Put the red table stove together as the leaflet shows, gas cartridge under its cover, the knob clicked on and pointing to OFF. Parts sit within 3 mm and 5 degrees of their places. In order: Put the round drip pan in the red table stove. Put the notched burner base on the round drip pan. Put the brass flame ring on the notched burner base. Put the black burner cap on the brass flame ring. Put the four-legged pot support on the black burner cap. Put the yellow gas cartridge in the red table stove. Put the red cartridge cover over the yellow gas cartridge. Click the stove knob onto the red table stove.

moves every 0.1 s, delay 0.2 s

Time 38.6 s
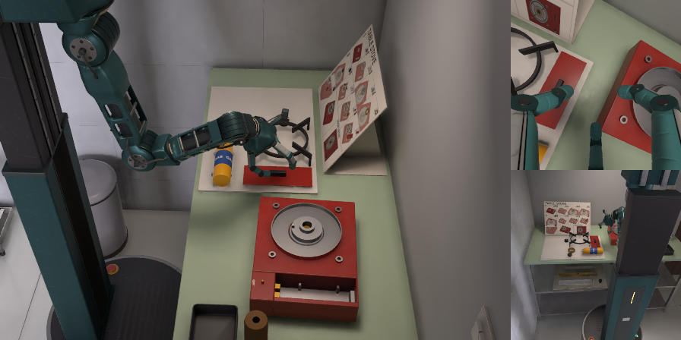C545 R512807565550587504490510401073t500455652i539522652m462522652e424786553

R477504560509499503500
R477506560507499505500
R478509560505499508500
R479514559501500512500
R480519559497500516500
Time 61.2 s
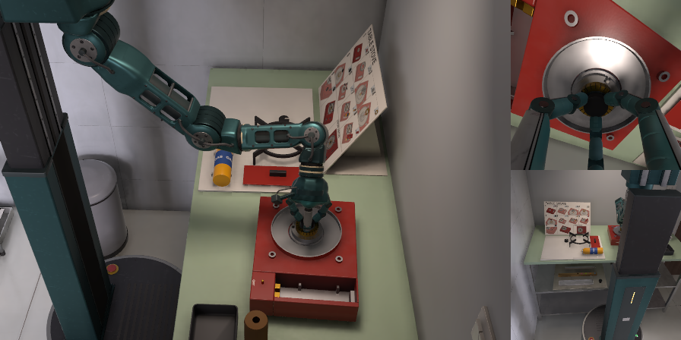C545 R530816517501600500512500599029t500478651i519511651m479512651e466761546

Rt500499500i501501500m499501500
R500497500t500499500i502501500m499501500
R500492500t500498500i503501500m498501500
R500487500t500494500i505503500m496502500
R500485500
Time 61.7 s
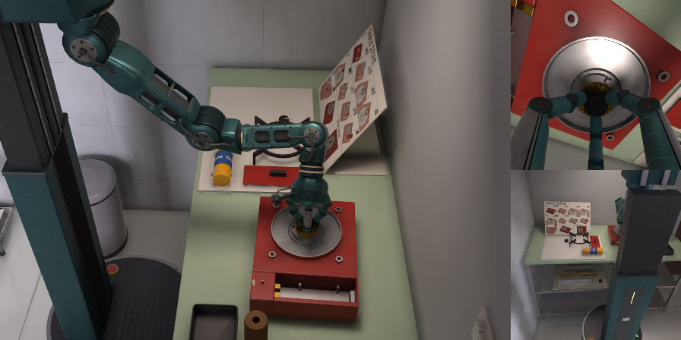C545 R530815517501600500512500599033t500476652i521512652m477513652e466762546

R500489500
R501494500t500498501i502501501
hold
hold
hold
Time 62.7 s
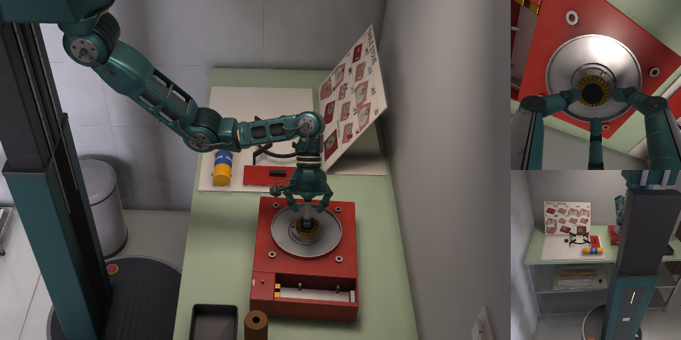C545 R529810520506600499508500600055t500464653i531518653m469518653e463765548

R495501529497491484500t500482499i516509499m484509499
R494502530497491484500t500482499i516509499m484509499
R494502532497490485500t500483500i516509500m484509500
R495502534496490486500t500485501i516509500m484509500
R495502535496490488500t500484499i516509498m484509498
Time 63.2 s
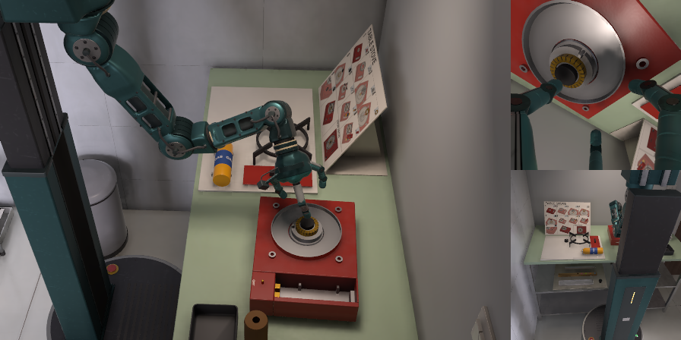C545 R528810534534594497494506600110t500436652i555532652m446531653e445778555

R495502536496489490500t500483495i515509495m485509495
R495502536497489493500t500482491i515509491m485509491
R496502536498489496500t500486492i511507492m488507492
R496501535499489499500t500491494
R496501535499489500500
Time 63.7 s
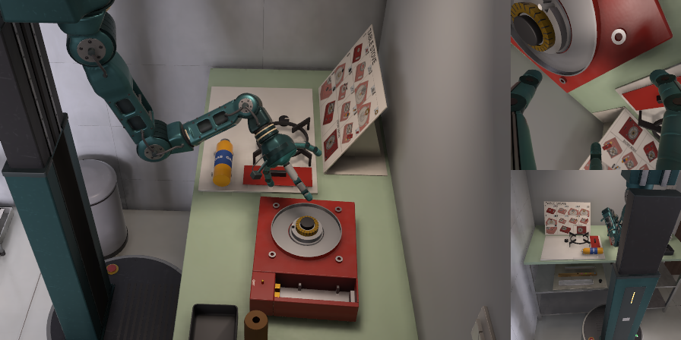C545 R526810553552585498477516596148t500409648i579546648m421545649e430784560

R496501536499489500500t500500499
R496501535499489500500
R496501535499488500500
R496502535498488501500
R496502535498489502500
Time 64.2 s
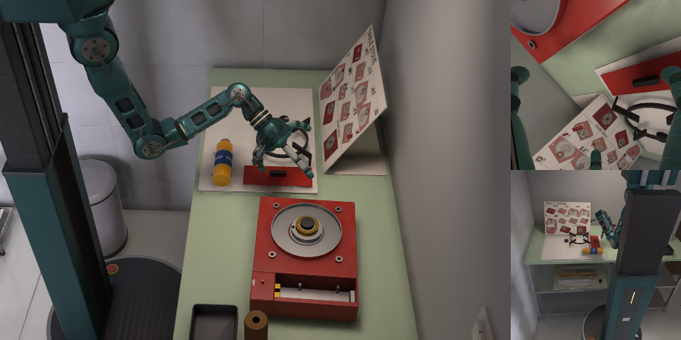C545 R524811572553585507459519589148t500401642i586550643m414550643e426785564

R496502536497490505500
R497504536495489507500
R497505535494489510500
R497506534493490513500
R498505532493491514500
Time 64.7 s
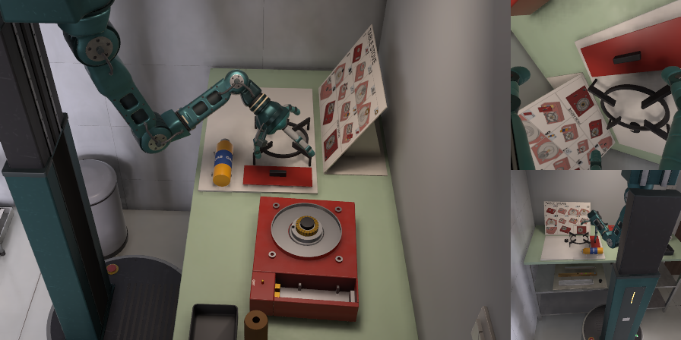C545 R522812592545588512440521577148t500401643i586550643m414550643e429784569

R499506529493491515500
R499507527494491515500
R498507525495492514500
R498508524495493513500
R499510521496494511500
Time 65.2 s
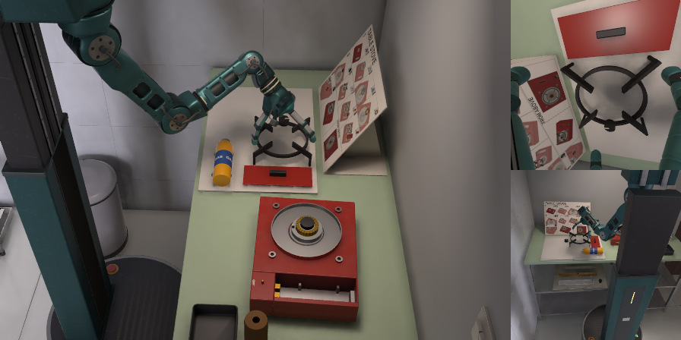C545 R520816608520598505423512563148t500401643i586550643m414550643e442776580

R499513516498495509500
R499515510498496506500
R499514505499498503500
R500512501
R500507500
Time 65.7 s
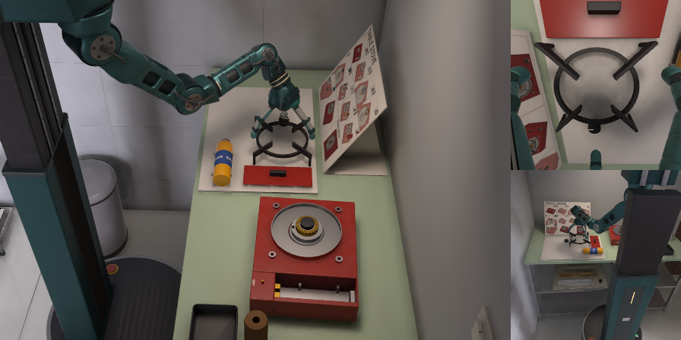C545 R519822618500600500416500554148t500401643i586550643m414550643e450768589

hold
hold
hold
R500510500
R500520499
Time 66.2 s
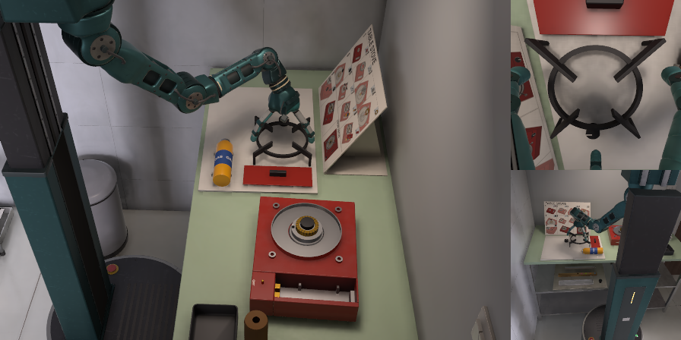C545 R519826618500600500416500554148t500401643i586550643m414550643e451767589

R500522500
R501517500
R500509500
R500503500
hold
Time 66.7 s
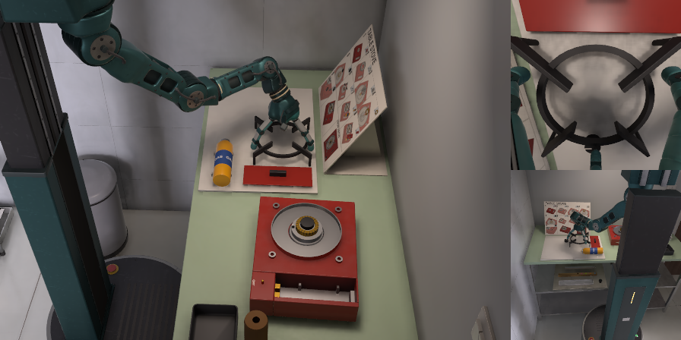C545 R519834618500600500416500554148t500401643i586550643m414550643e451766590

hold
Rt500502502i498499502m504498503
Rt500507506i493496506m509495507
Rt500511508i489494508m512493508
Rt500511507i489493508m512493507
Rt500510505i488493505m512493504
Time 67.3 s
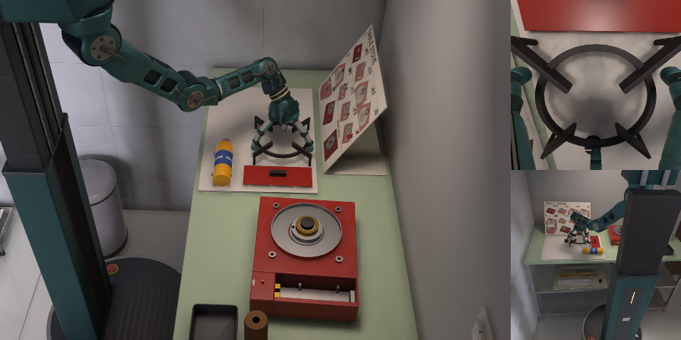C545 R519835618500600500416500554148t500403645i584549645m417548646e451766590

Rt500504501i499499500m501500500
Rt500508502i483490506m516491506
Rt500523505i464479508m536479508
Rt500534506i449471505m551471505
hold
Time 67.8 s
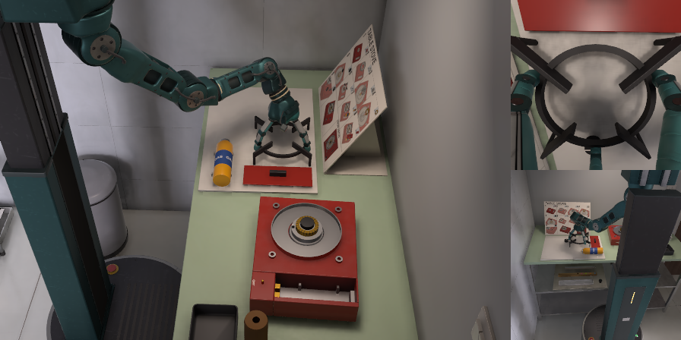C545 R519835618500600500416500554148t500413650i575543651m426543651e451766590

hold
Rt500534505
hold
R500497499
R500482498501501499500
R501464496501500497500
R502453487503500492500
R500451476504500487500
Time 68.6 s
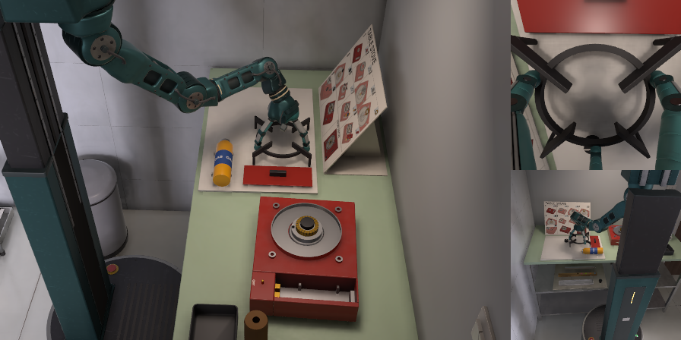C545 R519833618500600500416500554148t500413650i574543651m427542652e450768589

R500454467505501482500
R502455459507501477500
R503458451507501476500t500535506i452472504m548471504
R504461448505501477500
R505468445502501482500i452471504m548471504
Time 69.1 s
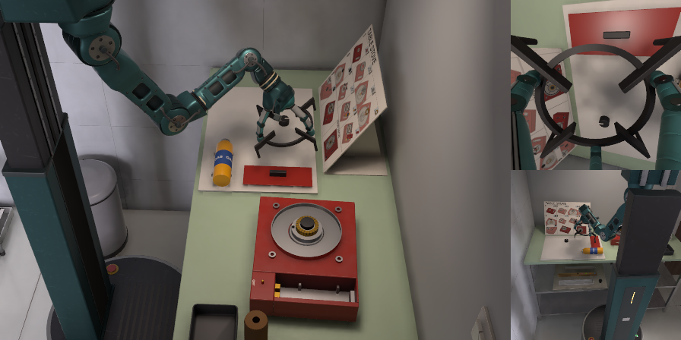C545 R520809604527596508419518555148t500413650i574543651m427542652e438779577

R505477442498502488500m547471504
R506485440495503493500i452471505m547471504
R507490439493503497500i452471505m547471504
R507494438493503500500i453471504m547471504
R507497438493503502500i453471504m547471504
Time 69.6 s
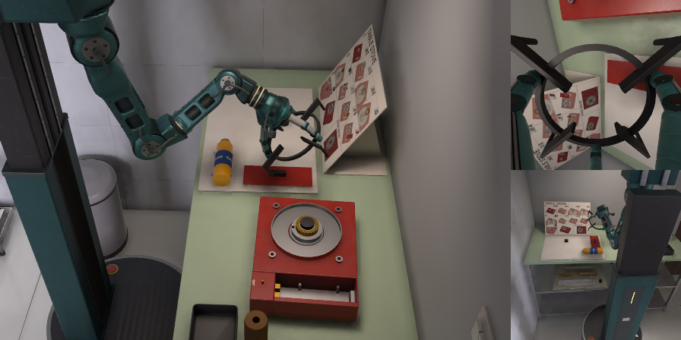C545 R523795574553585508428539557148t500413650i574543651m427542652e425785563

R508500437494503507500i453471505m547471504
R508502438496503516500i453471505m547471504
R509506439499502524500i453471505m547471504
R510509443501501529500i453471505m547471504
R508516451502501527500i453471504m547470504
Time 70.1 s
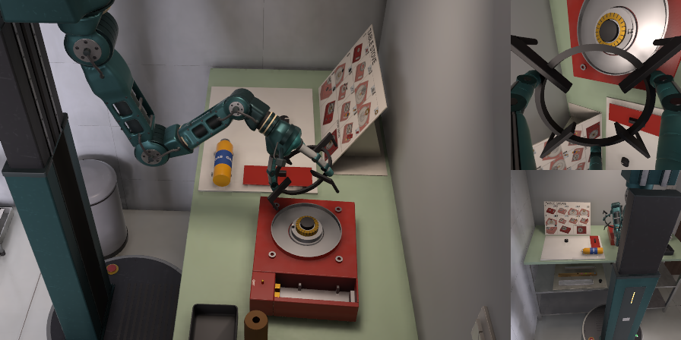C545 R527795541542591497426536557148t500413650i574543651m427542652e433783555

R505525464501501521500t500536506i453471504m547470504
R502530479500501513500i453471504m547470504
R500528492500500505500i454471505m546470504
R499520500i454471505m546470504
Ri454471505m546470504
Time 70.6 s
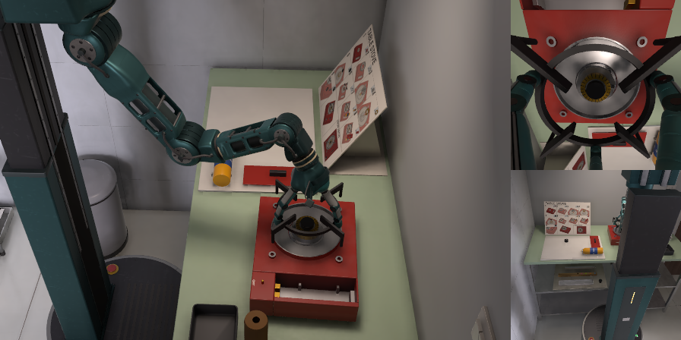C545 R530807518500600500419500558148t500413650i574543651m427542652e454771544

R500500501499501499500i454471505m546470504
Ri454471505m546470504
Ri454471505m546470504
R499500501i454471505m546470504
R499504501500499500500i454471505m546470504
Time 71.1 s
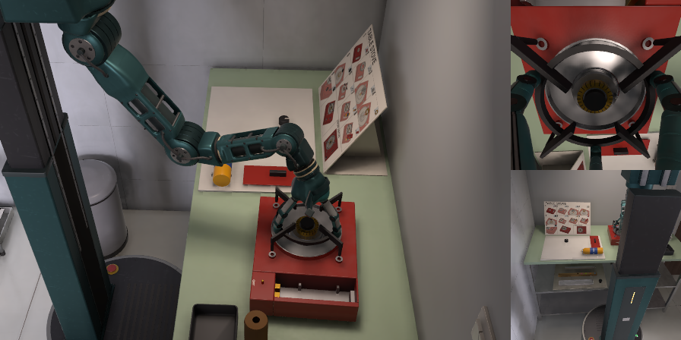C545 R529813517500600500419500559148t500413650i574543651m427542652e453772544

R499507501i454471505m546470504
R500508500i454471505m546470504
R500508500i454471505m546470504
R499506500i455471505m545470504
R499503501t500537506i455471505m545469504
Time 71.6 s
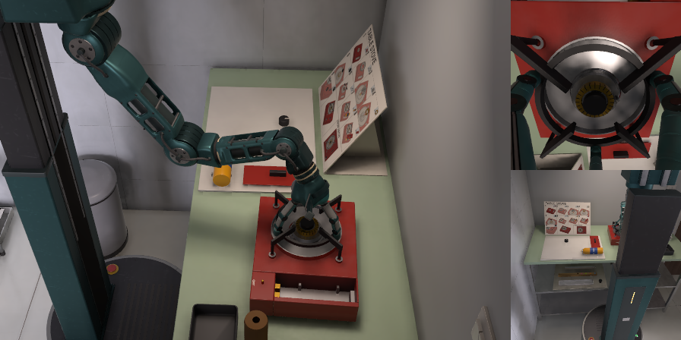C545 R529816517499600500418500558148t500413650i574543651m427542652e453773544

Ri455471505m545469504
Ri455471505m545469504
Ri455470505m545469504
Ri455470505m545469504
R500501500t500518505i477485506m523484506
R500500500t500499500i500500501m500500501
Ri501500500m499500500
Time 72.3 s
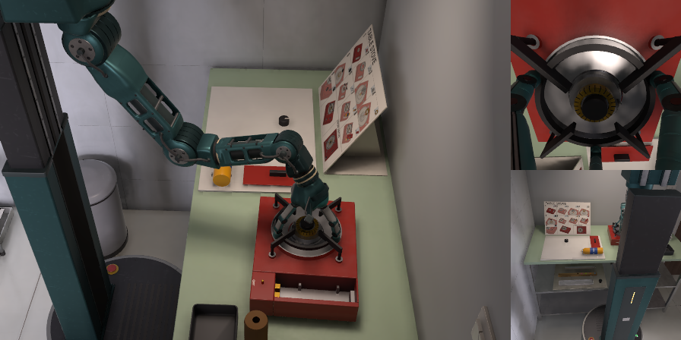C545 R529819518500600500418500558148t500413650i574543651m427542652e452773544

Rt500499500i501501500m499500500
Rt500499501m499500500
Rt500498500i501501499m499501499
R499495500t500494497i505503496m495503496
R500487500t500493495i509505493m492504494
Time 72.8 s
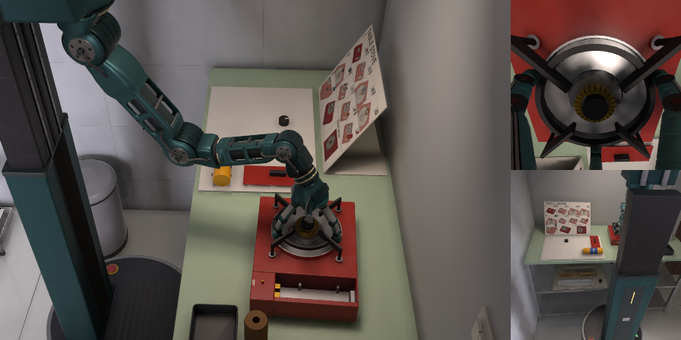C545 R529818518500600500418500558148t500410650i577545650m424544651e452773544

R500482500t500496497i505503496m494503496
R500480500
R500484500t500501500
R500492500i499499501
Rm501500500
